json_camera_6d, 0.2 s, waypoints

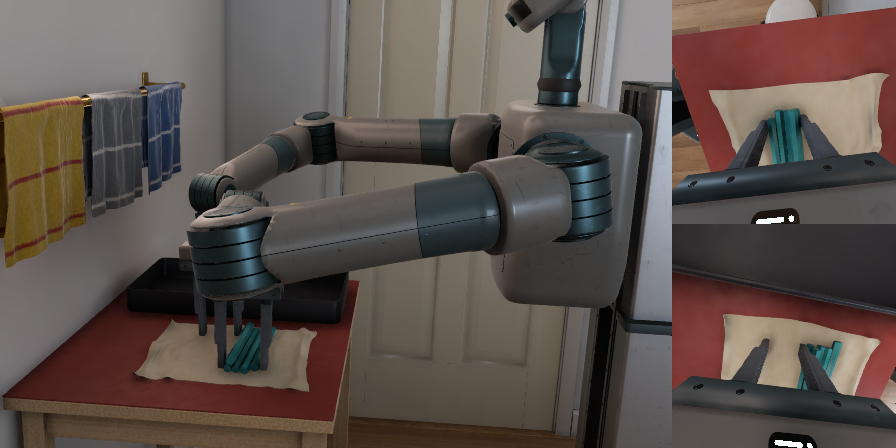R -218 197 1426, 2 97 22, 100 0 -6, 55. L -158 232 1285, -3 97 23, -100 -4 4, 61. Base. Camera 539, 3 -97 -23
{"right": {"position": [-0.218, 0.197, 1.426], "rotation": [0.056, -0.225, 0.973, 0.998, -0.003, -0.059], "gripper": 0.055}, "left": {"position": [-0.158, 0.232, 1.285], "rotation": [-0.047, 0.228, -0.973, -0.998, -0.044, 0.038], "gripper": 0.061}, "base": [0.000, 0.000, 0.000]}

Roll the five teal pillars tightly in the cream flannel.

{"right": {"position": [-0.218, 0.198, 1.426], "rotation": [0.056, -0.225, 0.973, 0.998, -0.008, -0.059], "gripper": 0.055}, "left": {"position": [-0.158, 0.233, 1.285], "rotation": [-0.046, 0.230, -0.972, -0.998, -0.046, 0.037], "gripper": 0.059}, "base": [0.000, 0.000, 0.000]}
